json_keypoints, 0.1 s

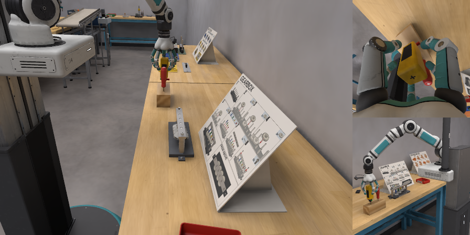R 435 492 1041, 0 0 -100, 5 -100 0, 76, tips 0 -46 147, 43 -14 147, 27 37 147, -27 37 147, -44 -14 147. Base. Camera 481 -791 1372, 2 90 -44, 100 -1 3
{"arm": {"points": [434.7, 492.4, 1160.6, 432.7, 540.1, 1040.5, 437.5, 444.5, 1040.6], "thumb": [0.0, -46.0, 147.0], "index": [43.3, -14.0, 146.6], "middle": [27.1, 37.2, 146.9], "ring": [-26.5, 37.0, 146.9], "little": [-43.5, -14.2, 146.6]}, "base": [0.0, 0.0, 0.000]}

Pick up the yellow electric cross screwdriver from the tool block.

{"arm": {"points": [435.2, 491.8, 1131.7, 433.6, 539.8, 1011.8, 438.3, 444.3, 1011.6], "thumb": [0.0, -46.6, 147.1], "index": [43.0, -14.5, 146.7], "middle": [26.8, 36.6, 146.9], "ring": [-26.9, 36.8, 146.8], "little": [-43.8, -14.0, 147.0]}}
